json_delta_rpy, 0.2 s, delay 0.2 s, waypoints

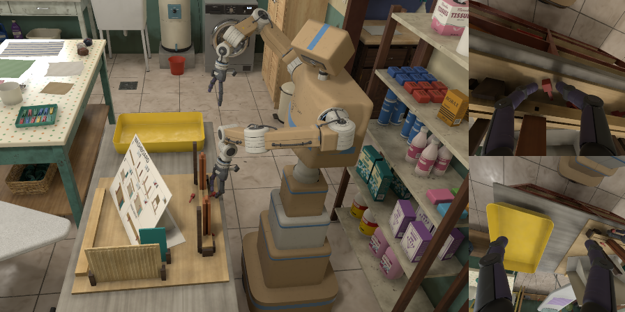R 422 -299 297, 19 6 -98, -26 97 1, 126, tips 0 -74 146, 0 74 147. L 450 95 31, 23 9 -97, -35 94 0, 29, tips 0 23 146, 0 -23 147. Base. Camera 558 1317 1173, -12 -79 -61, -99 12 4

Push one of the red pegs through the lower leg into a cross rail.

{"right": {"position": {"x": 0.0, "y": 0.1, "z": 0.0}, "rotation": {"roll": -0.1, "pitch": 0.0, "yaw": 0.0}, "index": {"index_x": 0.0, "index_y": -0.1, "index_z": 0.0}}, "left": {"position": {"x": 0.2, "y": 0.4, "z": -2.8}, "rotation": {"roll": -0.4, "pitch": 0.3, "yaw": 0.0}, "grip": 0.13, "thumb": {"thumb_x": 0.0, "thumb_y": -7.3, "thumb_z": 0.0}, "index": {"index_x": 0.0, "index_y": 6.7, "index_z": 0.0}}}
